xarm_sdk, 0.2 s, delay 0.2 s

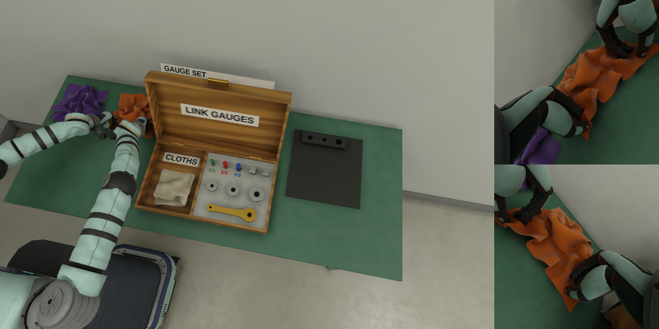R 678 -88 13, 0 0 -100, 99 11 0, 11, tips 13 28 104, 18 52 105, 4 50 105. L 672 55 13, 0 0 -100, -100 10 0, 9, tips 12 -27 104, 18 -48 105, 3 -50 105. Base. Camera 196 -626 1107, 35 7 -93, 20 -98 0
right.set_servo_cartesian([677.6, -88.2, 12.7, 180.0, -0.1, 96.1])
right.set_gripper_position(117)
right.move_thumb(13.0, 27.6, 104.3)
right.move_index(17.6, 52.5, 104.9)
right.move_middle(3.6, 50.0, 105.1)
left.set_servo_cartesian([671.8, 55.2, 12.7, 179.9, 0.0, -95.7])
left.set_gripper_position(93)
left.move_thumb(12.4, -27.5, 104.3)
left.move_index(17.9, -47.6, 105.5)
left.move_middle(3.4, -50.2, 104.9)
base.move(0.0, 0.0, 0.0)

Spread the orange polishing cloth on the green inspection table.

right.set_servo_cartesian([678.0, -88.4, 12.5, 179.9, -0.1, 96.1])
right.set_gripper_position(0)
right.move_thumb(13.1, 33.7, 104.4)
right.move_index(17.6, 47.1, 104.9)
right.move_middle(3.6, 42.1, 105.2)
left.set_servo_cartesian([671.7, 55.5, 11.5, 179.9, 0.1, -95.7])
left.set_gripper_position(0)
left.move_thumb(12.4, -34.0, 104.4)
left.move_index(18.0, -39.3, 104.6)
left.move_middle(3.4, -43.3, 105.0)
base.move(0.0, 0.1, 0.0)
